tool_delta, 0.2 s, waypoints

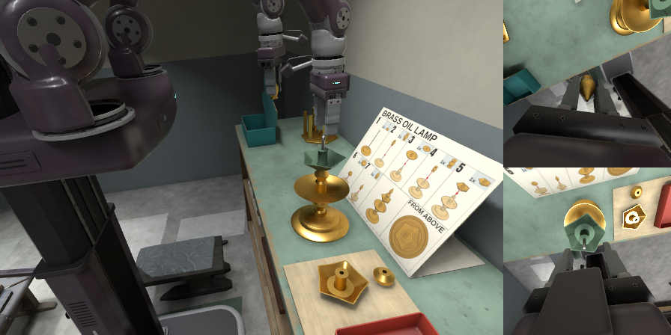R 158 241 616, 1 100 0, 14 -1 -99, 58. L 52 200 842, 1 100 0, -46 0 -89, 29. Base. Camera 553, -4 49 87, 100 8 0

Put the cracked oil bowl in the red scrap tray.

R498494505501499499500 L500500500499500500471 B500500500
